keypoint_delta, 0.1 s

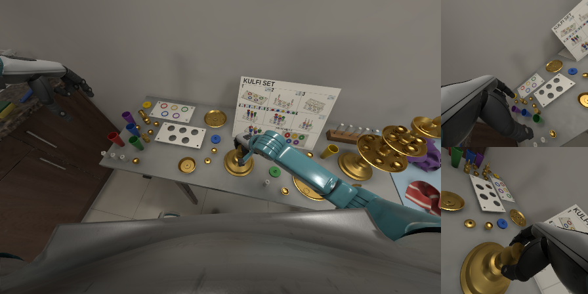R 90 554 314, -1 100 -1, -35 1 94, 39, tips 15 19 124, 23 73 126, 6 73 126. L -368 267 294, 0 100 0, -15 0 -99, 50, tips 15 -2 125, 15 -91 126, 6 -43 74. Base. Head -3 59. Camera 662, 0 85 52, 100 0 0

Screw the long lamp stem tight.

R499500499476500514527500491t501516497i499492499m500491498 L500500500t500499500i500500500m500500500 B500500500
